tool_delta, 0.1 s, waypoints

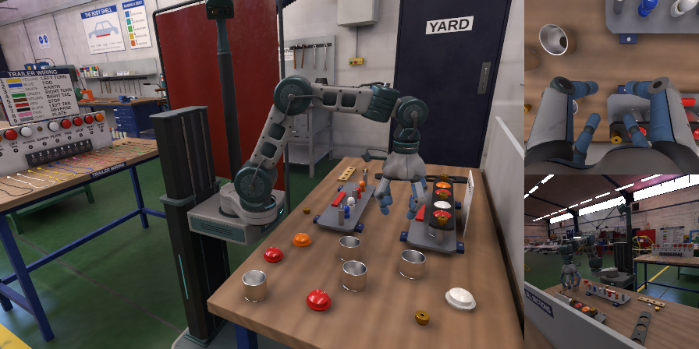R 354 401 756, 0 100 0, 96 0 27, 67, tips 0 -43 158, 43 0 158, 0 43 158, -43 0 158. Base. Camera 524, -2 35 94, 100 7 0

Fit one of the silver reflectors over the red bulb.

R410467510500499500501t500500500i500500500m500500500r500500500 B500500500
